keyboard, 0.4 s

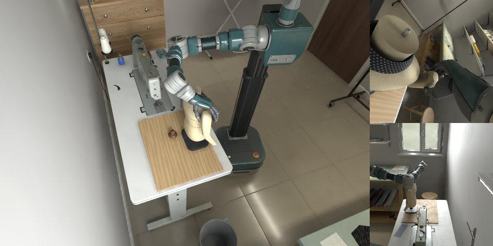R 91 781 657, 12 94 -33, 99 -8 13, 45, tips 18 28 125, 24 86 127, 4 90 125, -13 91 122, -28 92 108. Base. Camera 1102, 1 78 63, 100 -1 0

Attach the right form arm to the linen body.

> a2 f2 w4 i2 x15
